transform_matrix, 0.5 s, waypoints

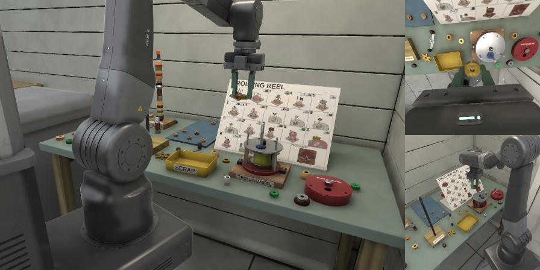R 497 -8 257, 0 0 -100, 28 -96 0, 37. Base. Camera -208 -483 417, 70 63 -33, 67 -74 2
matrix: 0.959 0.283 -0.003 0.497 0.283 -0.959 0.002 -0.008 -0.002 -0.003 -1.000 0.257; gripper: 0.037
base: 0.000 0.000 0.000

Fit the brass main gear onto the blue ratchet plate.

matrix: 0.959 0.284 -0.002 0.503 0.284 -0.959 -0.003 -0.085 -0.002 0.002 -1.000 0.225; gripper: 0.027
